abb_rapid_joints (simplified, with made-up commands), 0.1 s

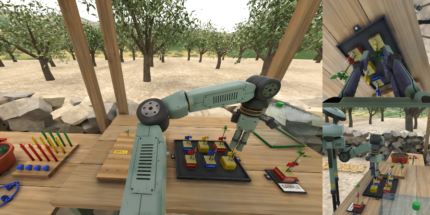R joints 15 114 77 89 66 102 34, 447 -457 131, -1 0 -100, -60 80 1, 30. Torso joints 607. Base. Camera 242 -32 478, 83 -32 -46, -35 -94 0
MoveAbsJ [14.9,113.6,77.4,89.2,65.7,102.0,33.8], v10, fine, tool0;
g_MoveTo 30.0;
Set_torso [607.3];
Set_base [0.0,0.0,0.0];

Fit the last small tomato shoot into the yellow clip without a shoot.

g_MoveTo 42.0;
Set_base [0.0,-0.1,0.0];
